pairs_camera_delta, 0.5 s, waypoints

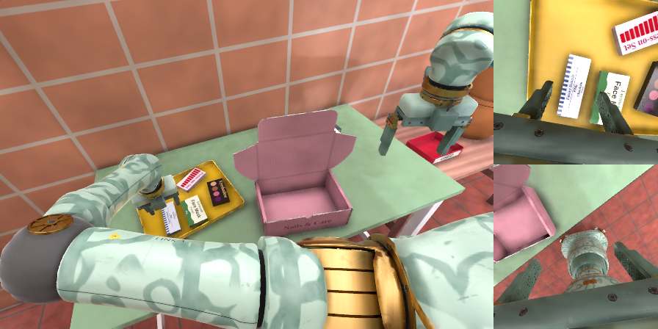R 360 -34 516, 7 73 68, 99 0 -10, 110. L -249 125 721, -4 53 85, 91 -34 25, 67. Base. Camera 1420, -7 -73 -68

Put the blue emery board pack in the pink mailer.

R: position x=+0 y=+0 z=+0 | L: position x=+1 y=+10 z=+7 rotation rx=+0.2 ry=-0.3 rz=+0.1 grip=-7 | base forward=+0 left=+0 turn_left=+0.0
